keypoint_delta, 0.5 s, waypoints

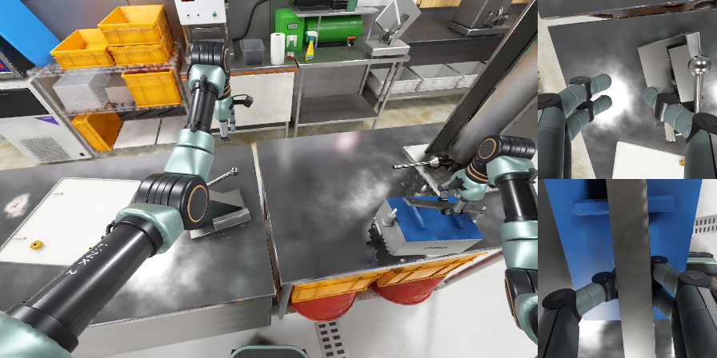R 538 581 384, 0 100 1, 5 1 -100, 0, tips 0 -7 142, 12 7 143, -12 4 142. L -125 430 557, 0 99 17, 2 17 -99, 30, tips 0 24 145, 12 -23 147, -12 -23 147. Base. Head 0 49. Camera 753, 0 76 65, 100 0 0

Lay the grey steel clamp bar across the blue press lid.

R487508500523500505522500505t500519489i500485493m500488494 L500500500500500495500499504t500500500i500500500m500500500 B500500500
